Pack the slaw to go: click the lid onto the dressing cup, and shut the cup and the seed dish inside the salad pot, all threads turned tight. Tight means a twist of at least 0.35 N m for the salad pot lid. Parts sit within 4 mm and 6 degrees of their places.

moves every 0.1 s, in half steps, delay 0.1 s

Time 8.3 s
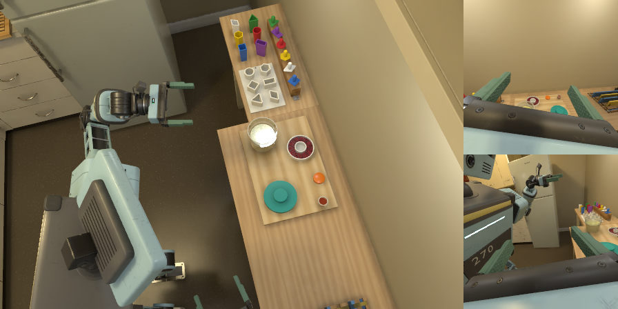C566 R463781273459508591591498541110e439828189 L448754404600507499498514401110e345807425

hold
B501501500
B502505501
B505511503
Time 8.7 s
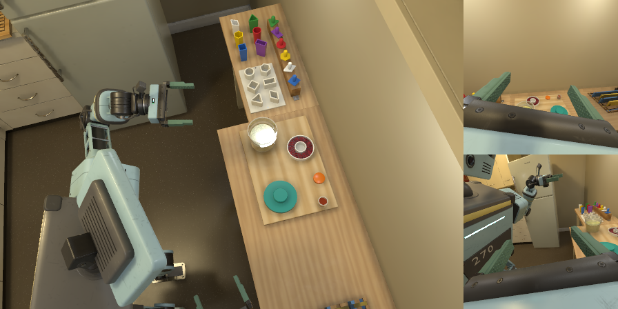C566 R463781273459508591591498541110e439828189 L448754404600507499498514401110e345807425

B507517504
B510522505
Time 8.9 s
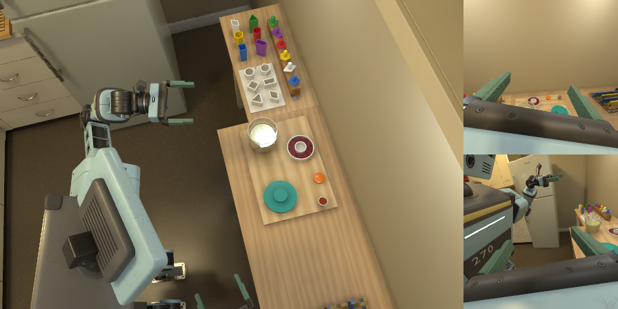C566 R464781275459508591591498542110e440828192 L448754406600507499498514401110e346807427

B512526506
B513530507
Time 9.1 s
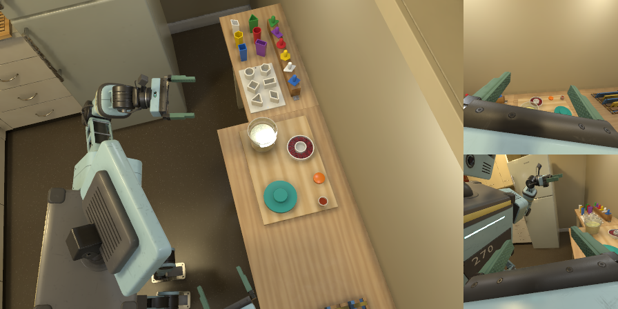C566 R466781282458508590590498543110e444828200 L449754413600507500499514401110e347807434

B514533508
B515535508
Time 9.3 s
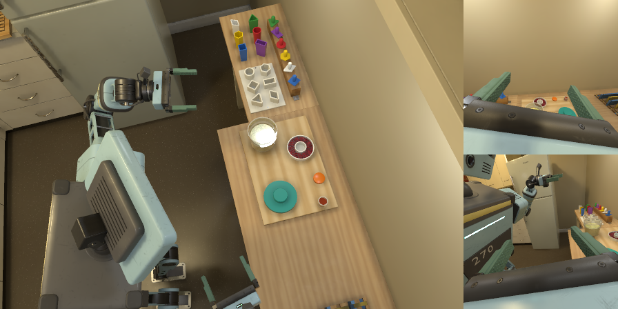C566 R469781288457508590590498543110e446828204 L450754418600507501500514401110e347807438

B516536509
B516537509
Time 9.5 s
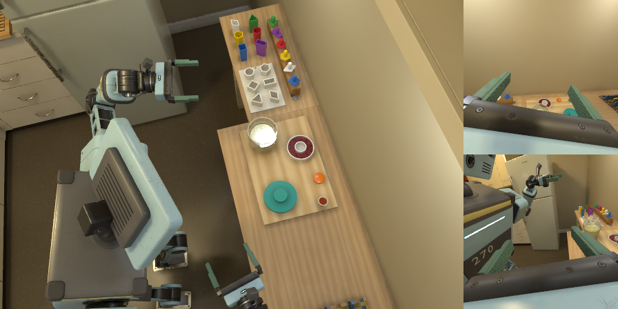C566 R471781297456508589590498544110e450828213 L451754428600507502501514401110e348807445

B516537509
B516536508
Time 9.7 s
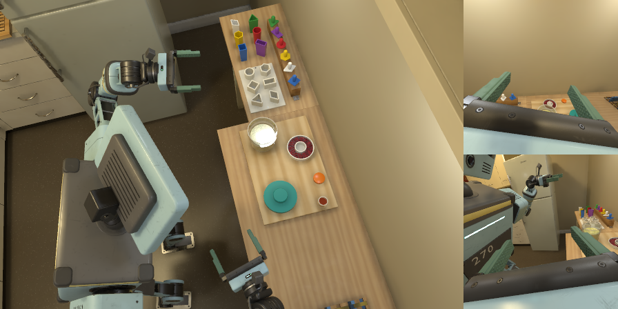C566 R474781306455508589589498546110e454828222 L453754437600507503502514401110e349807453

B515533507
B514530507
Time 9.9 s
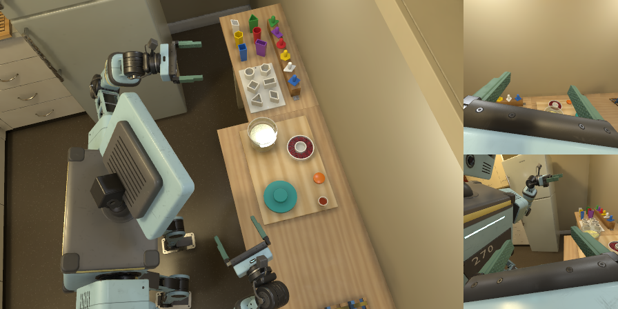C566 R478781319453508588588498547110e460828235 L454754449600507505504514401110e351807464

B512527507
B510523506
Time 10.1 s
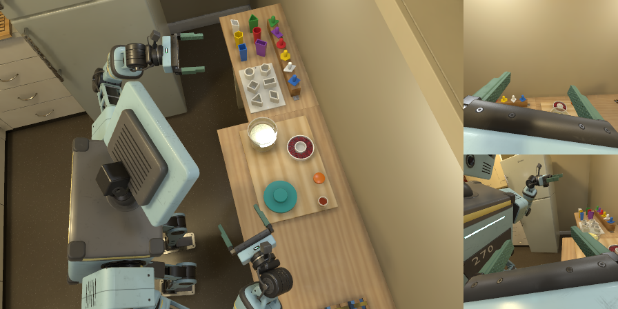C566 R480781326452508588588498548110e463828243 L455754456600507506505514401110e351807470

B508518504
B506513503
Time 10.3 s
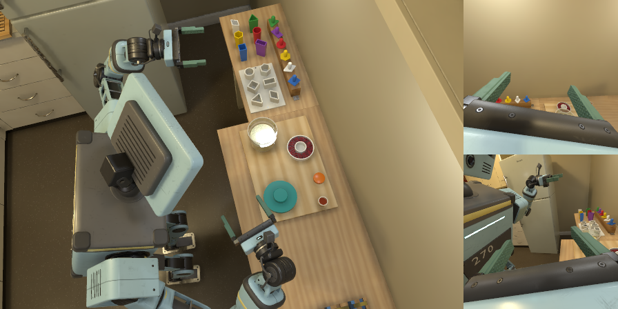C566 R482781332452508587587498549110e464828248 L456754462600507507506514401110e352807475

B503507502
hold
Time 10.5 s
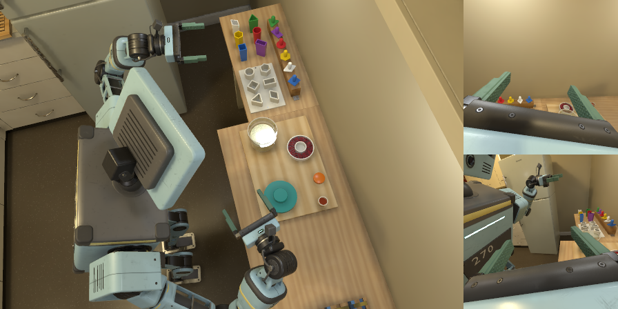C566 R482781334451508587587498549110e465828249 L456754464600507507506514401110e352807476

hold
hold
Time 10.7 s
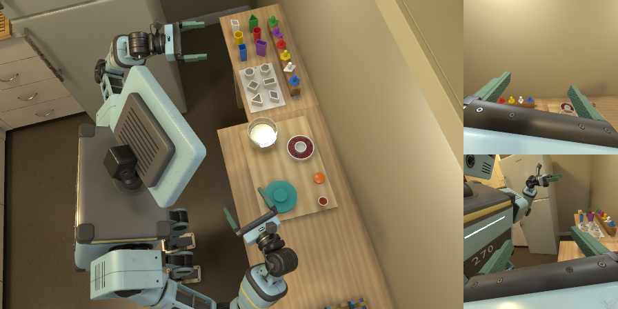C566 R482781335451508587587498549110e465828250 L456754465600507507506514401110e352807477

hold
hold
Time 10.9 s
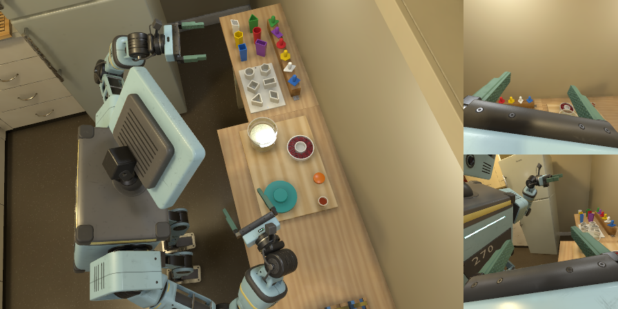C566 R482781335451508587587498549110e465828250 L456754464600507507506514401110e352807476

R509508509498504501460 L503522505501504502460
R520516517496510500460 L504546512503510505460
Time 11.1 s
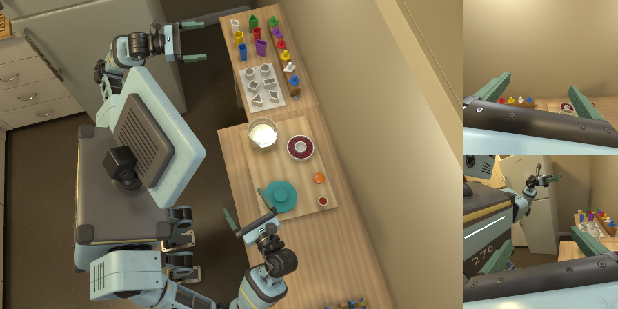C566 R483781335451508587587498549110e465828250 L456754464600507507506514401109e351808476

R532524526491514500460 L509574520503518510462
R540530533489518501468 L511594526504522512500
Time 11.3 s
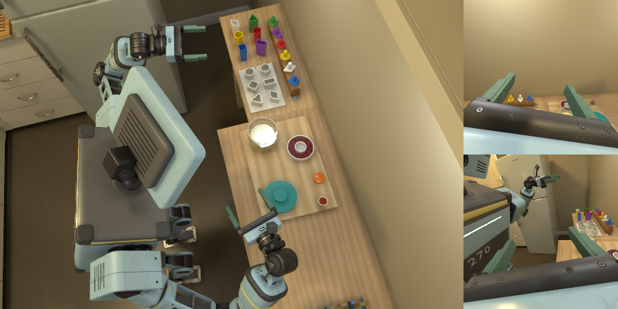C566 R485783337455510589589499545087e466828250 L456760466600509502501516401080e348812473

R544536536488520502500 L514606526506524511500
R544538536488522502500 L518606525506524511500
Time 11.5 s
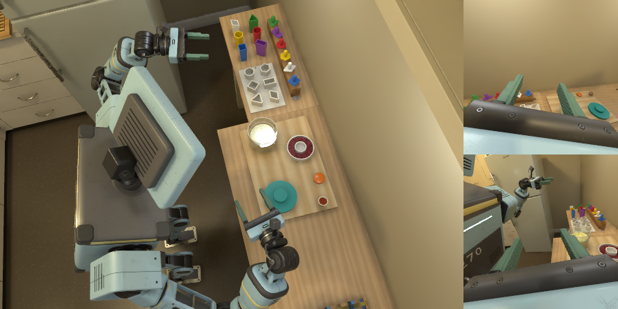C566 R490787341461513591592501539062e466828251 L458771469599514494492517402064e346816469

R546538535487522500500 L523604522507524512500e496516488
R545538533487522500500 L526602520507524512500
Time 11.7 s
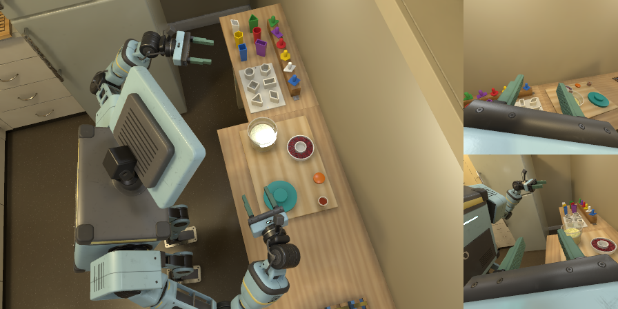C566 R495791345469517593595504531062e467827251 L460782471597518485482518403064e345819468

R544538531488520502500 L530602518507522512500
R545538530489520501500 L533600516507522512500
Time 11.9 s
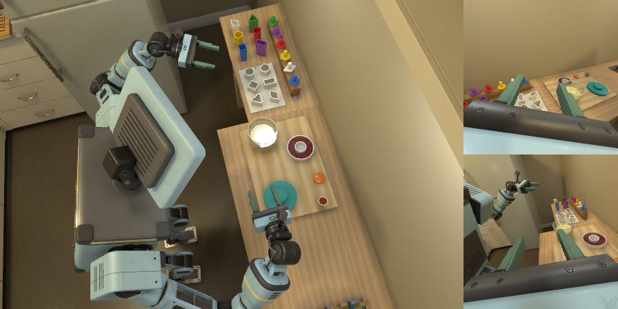C566 R498794347474521594597505525062e467827252 L462791473596521479475519405064e346819467

R545538530488522499500 L540598511507524512500
R545540530487522500500 L548594506507524512500
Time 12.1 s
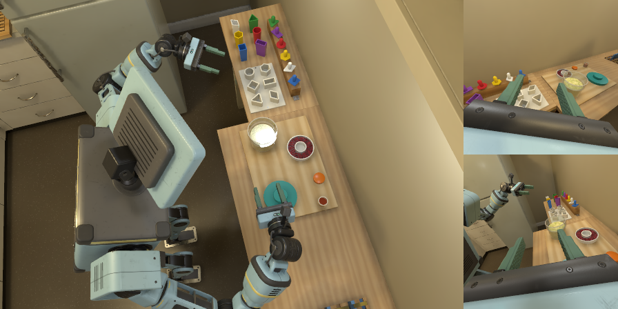C566 R503798350481524595598507518062e468827253 L466801475593526472467520408064e348820468

R545540528488522502500 L558590499507522512500
R544540527489520501500 L565580490504522512500
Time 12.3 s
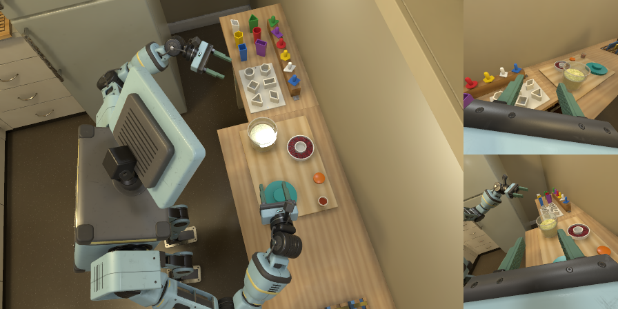C566 R509803354490530595599508508062e469826255 L472814475587531463455520413064e356819473

R543540525489520501500 L571570480504522512500
R543538525489520501500 L575558474506522511500
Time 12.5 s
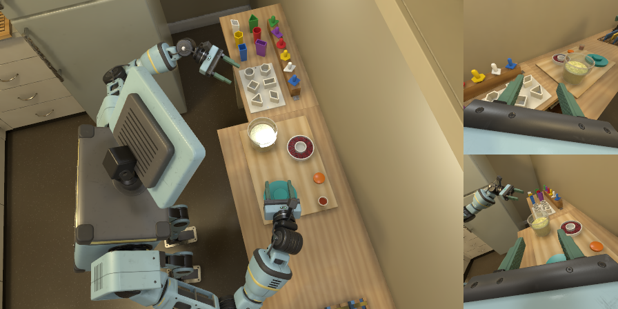C566 R513807357496533594600508502062e469826256 L478821474584534457449519416064e360818475

R537534519489518501500 L566542472506518511500
R529528516491514500500 L556528473505514509500
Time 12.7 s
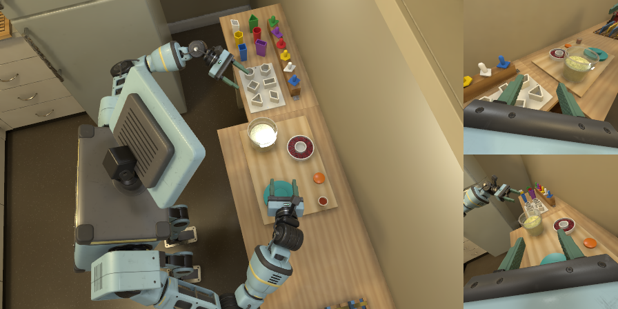C566 R518811359502537593599509494062e470825257 L486827471578538451442519421064e368814480

R524524515493512499500 L549520472504514507500
R524524515494512501500 L548516470503514505500
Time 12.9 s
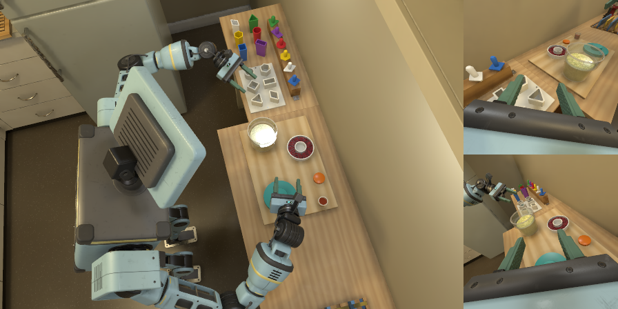C566 R521814361507540591599509488062e471825259 L492831469574542447437518425064e376810482

R527526513492512502500 L548514468504512507500e567524494
R527526513491514500500 L550514462504514507500e574546481
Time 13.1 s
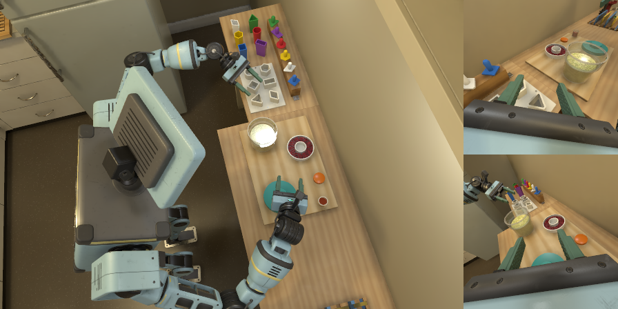C566 R524817363511542590598509484062e471825260 L497832466570544444432518429064e382809483

R528528515491514500500 L555512455504516507500e583550474
R533536516491516500500 L565510443503518510500e599538468
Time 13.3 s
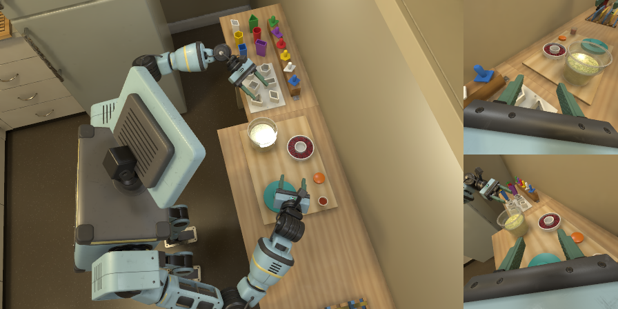C566 R527819364515545588597508479062e472825262 L502834462566547441428517432064e390814481

R540544520489520501500 L573510432504520512500
R543544520489522501500 L573508425506522511500
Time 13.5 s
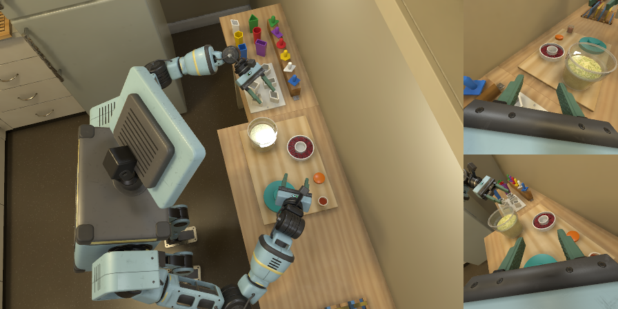C566 R530823366520548585596508473062e473824264 L509835456560550437423515438064e401819478

R542546519488522502500 L570510422507524512500
R541546517487520500500 L565510418507524512500
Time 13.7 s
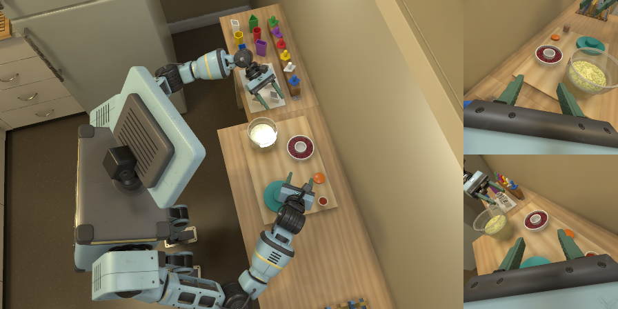C566 R536829368528552580593507463062e474824269 L519837446550554433416512447064e419820471

R541546517487520500500 L560514416506522511500
R540548515489522501500 L554520415506522511500
